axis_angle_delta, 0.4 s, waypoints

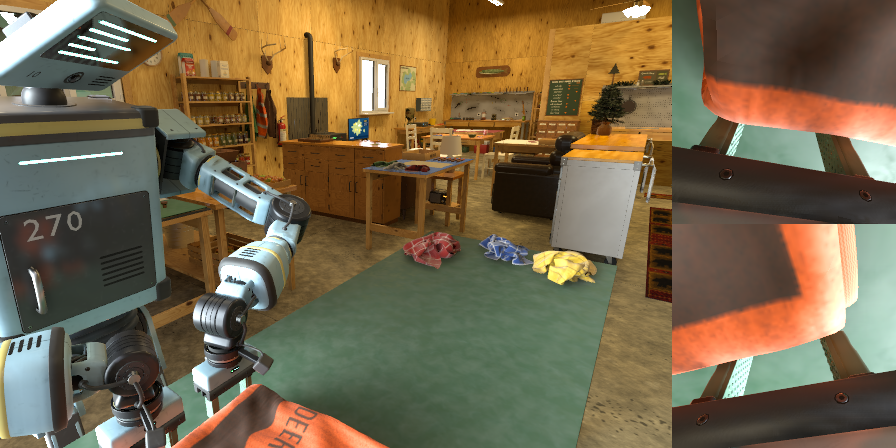R 393 -84 816, -1 1 -100, 0 -100 -1, 59. L 389 75 817, -1 0 -100, -1 -100 0, 60. Base. Camera 930 -289 1374, -59 76 -29, 79 61 -2

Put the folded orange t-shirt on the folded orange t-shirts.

right position: 2.1 0.0 0.0; rotation: -0.40 -0.85 -0.35 0.7; gripper: 5.9
left position: 2.2 0.0 0.0; rotation: -0.27 -0.94 -0.21 0.1
base: 0.0 0.0 0.0
